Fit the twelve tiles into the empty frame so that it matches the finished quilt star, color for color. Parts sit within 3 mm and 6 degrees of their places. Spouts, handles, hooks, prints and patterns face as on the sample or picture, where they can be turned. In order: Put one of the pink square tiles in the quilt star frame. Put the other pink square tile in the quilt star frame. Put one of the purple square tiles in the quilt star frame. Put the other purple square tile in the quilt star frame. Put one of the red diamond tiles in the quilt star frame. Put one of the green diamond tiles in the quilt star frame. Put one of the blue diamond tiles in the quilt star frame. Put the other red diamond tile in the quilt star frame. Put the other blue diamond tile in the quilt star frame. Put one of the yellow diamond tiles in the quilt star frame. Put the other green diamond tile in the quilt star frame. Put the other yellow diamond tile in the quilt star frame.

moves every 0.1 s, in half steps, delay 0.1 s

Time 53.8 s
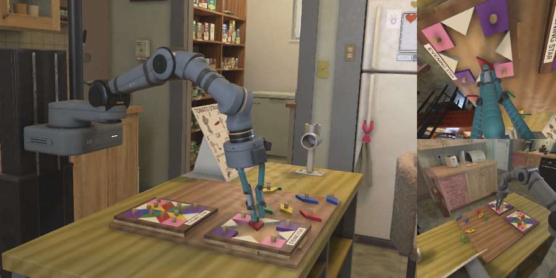C509 R533592531522598500402522502012e476498568

R500500500500500500509
hold
hold
R501490501
R502470504
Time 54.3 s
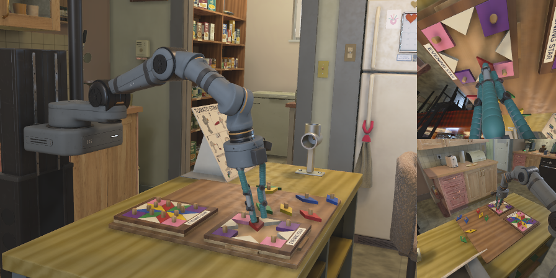C509 R533592531522598500402522502021e476498568

R506460522500492500500
R514466559501480499500
R523480587501474499500
R526492598501470496500
R525500597501470496500
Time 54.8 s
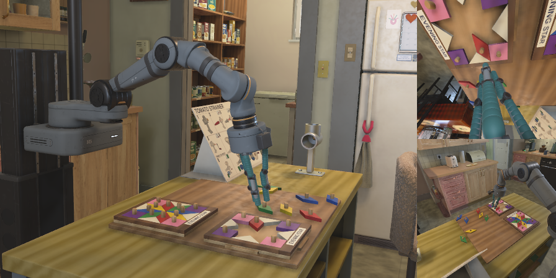C509 R537584545523597503403523488021e476491574

R520506590501472496500
R517510579501474496500
R515514563501480496500
R512514546501486499500
R507514528501490499500
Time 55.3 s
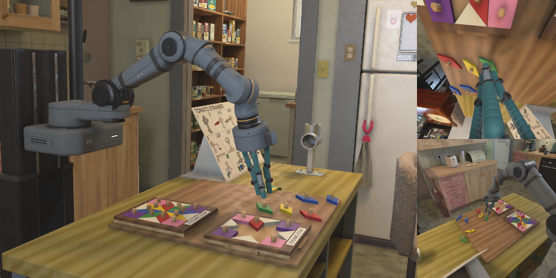C509 R542586567525596509410527466021e479487585

R505512515
hold
hold
hold
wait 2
R500508497
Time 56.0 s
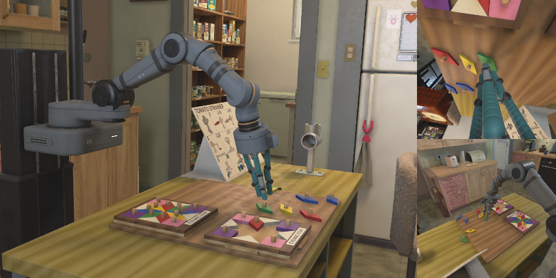C509 R543588569526596511411528463021e480487587

R500516497
R500520497
R500520497
R500516500
R500510500
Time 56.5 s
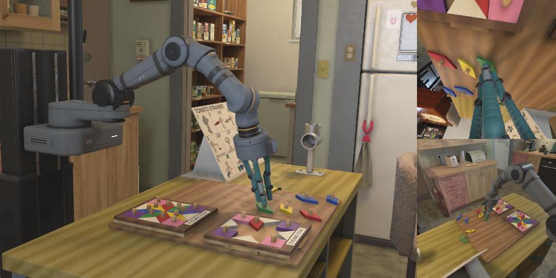C509 R543593569525596511411528464021e481490586

R500506500
R500504500
hold
hold
R500500500500500500479
hold
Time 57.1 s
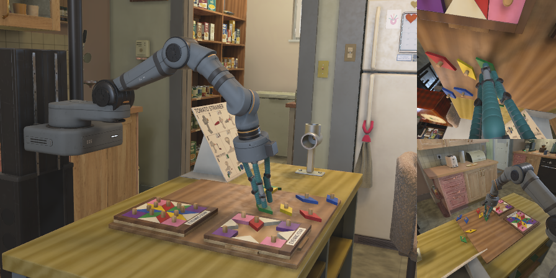C509 R543594569526596511411528463021e482490586

hold
hold
hold
hold
R500496500
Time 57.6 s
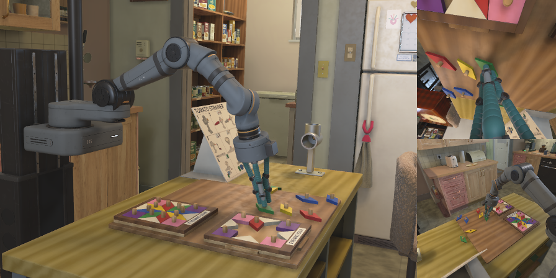C509 R543594569526596511411528464012e482490586

R500480497500502500500
R498462493500506500500
R496460480500518500500
R497468468500528500500
R500478462500534500500
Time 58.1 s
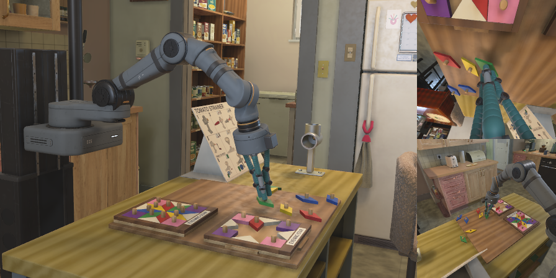C509 R543587567527596509409528469012e480487586

R499484460500536500500
R499488460500536500500
R497490459500536500500
R497494459500534500500
R500494459500534500500
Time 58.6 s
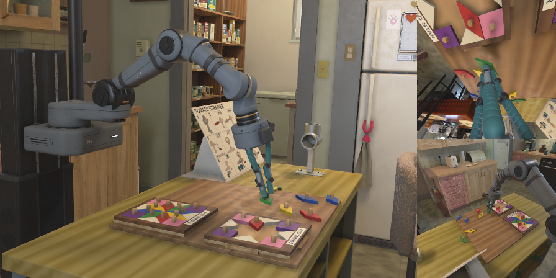C509 R542583556528596500404528501012e478486585

R499496460499536501500
R499498460499536501500
R499498460499536499500
R497498459499534499500
R499500460500534500500
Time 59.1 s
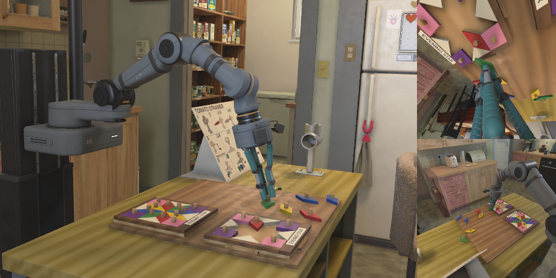C509 R542582545527596491410528533012e478488583

R499504460500536500500
R497504459499536499500
R499504460497536500500
R499506463499532501500
R499510466500530500500
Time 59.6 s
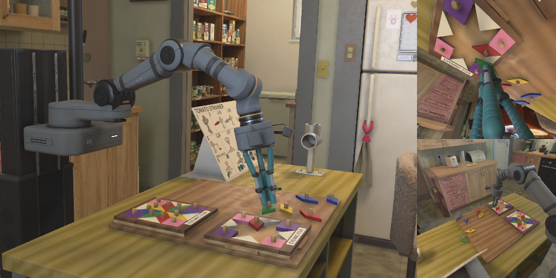C509 R541582534523596482426529561012e480493581

R500514470499526499500
R501516479499518499500
R500520489499510499500
R500520497500504500500
R500512500
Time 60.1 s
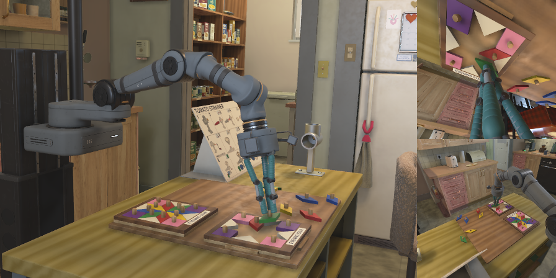C509 R541587527519596478440529574012e482500578

hold
R500500500
hold
hold
hold
R500502500500506500500
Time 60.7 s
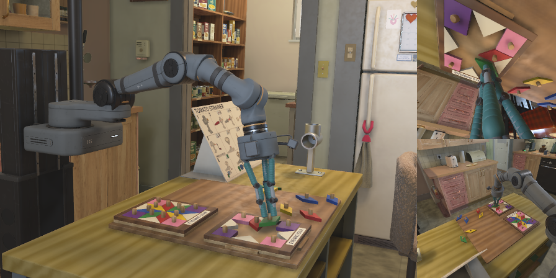C509 R541588527519596478440529575012e482501578

R501504501501512501500
R501508501
R500510500
R500510500
R500510503
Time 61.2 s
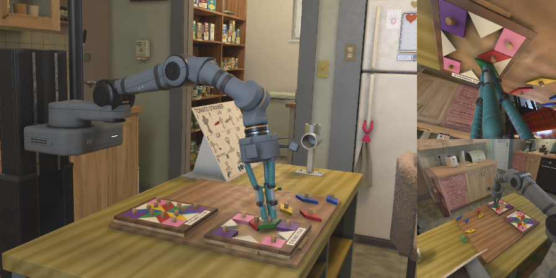C509 R541590527517596477444528578012e483503578

R502510504
R500508503
R500504503
hold
hold
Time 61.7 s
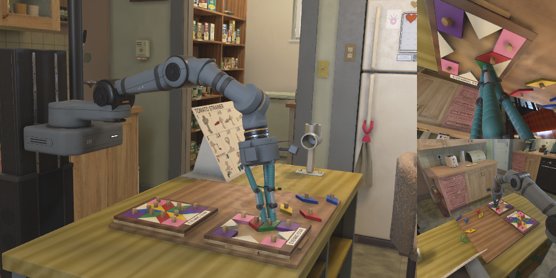C509 R541592528517596477444529578012e483504578

R500502500500500500510
R500502500500500500509
hold
hold
R501488501
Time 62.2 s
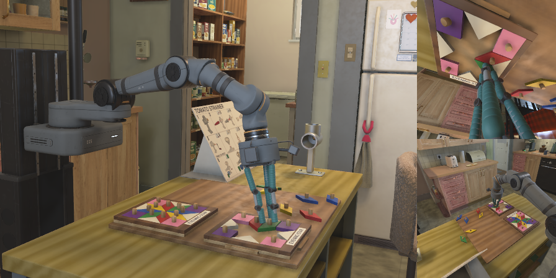C509 R541592528517596477444529578021e483504578

R503468506
R512456522499498499500
R529464554497496497500
R544476582497494497500
R550486593496492496500
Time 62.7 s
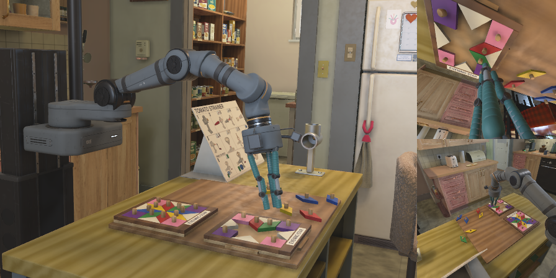C509 R546584536519595477443530576021e484499583

R549494592494492497500
R549498592494492497500
R552500594496492496500e521510571
R550502596496494496500e520512570
R549504594494494495500
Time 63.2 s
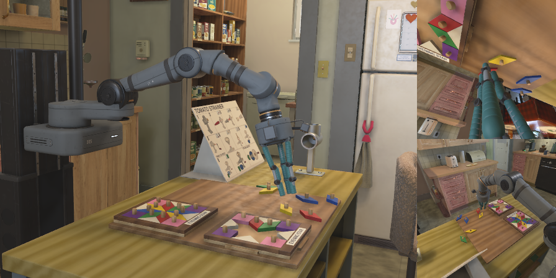C509 R560583562524593474439536570021e489497602

R552504591494492495500
R550506590496492496500
R547510587494492497500
R541512576494494497500
R535512562496494496500
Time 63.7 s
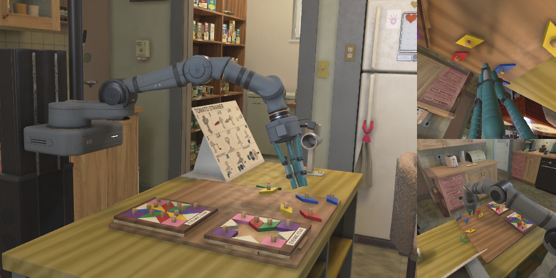C509 R573584586530591471435542564021e495503618

R526512546
R517512529
R509510514499498499500
R503504506
hold
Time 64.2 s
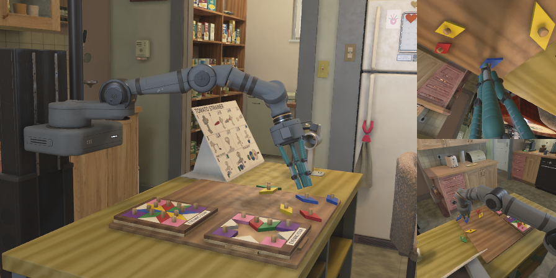C509 R578588595532590470434544561021e498509625

hold
hold
hold
hold
R506502497
R511506497
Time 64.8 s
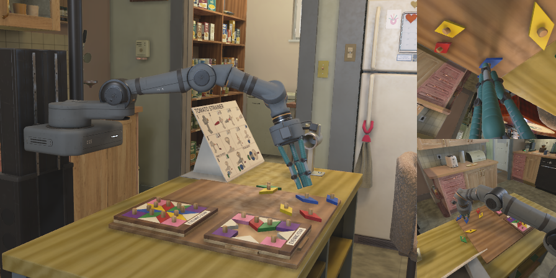C509 R578587596532590470434544561021e497509625

R510512495
R506516497
R503520500
R501522501501500499500
R501518499
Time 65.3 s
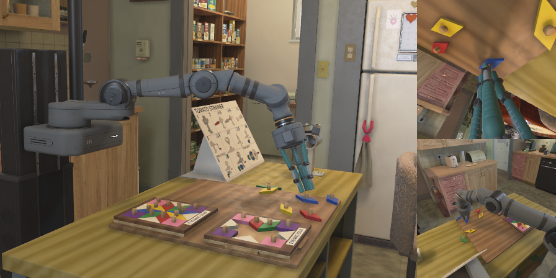C509 R580591595532590470434544561021e499514624

R500514500
R500508500
R500504500
hold
hold
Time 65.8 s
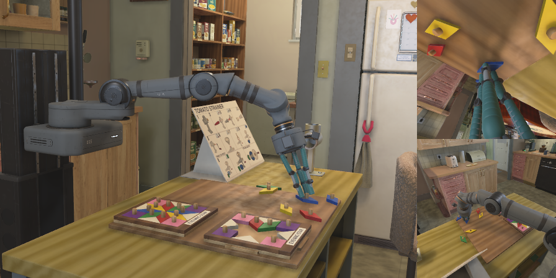C509 R580594595532590470435544562021e499516624

R500500500500500500479
hold
hold
hold
hold
hold
